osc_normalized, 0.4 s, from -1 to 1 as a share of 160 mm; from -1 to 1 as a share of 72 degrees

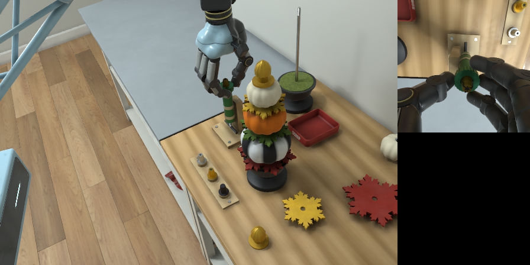R 631 428 175, 0 0 -100, -97 -23 0, 32, tips 0 -24 176, 30 16 176, 0 31 179, -30 16 176. Camera 479 -327 730, 5 73 -68, 97 -21 -15

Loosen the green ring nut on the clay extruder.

[-0.005, 0.009, 0.005, 0.000, 0.001, 0.473, 0.78, 0.000, -0.025, 0.009, 0.000, 0.000, 0.000, 0.000, 0.020, 0.003, 0.000, 0.006, 0.003]
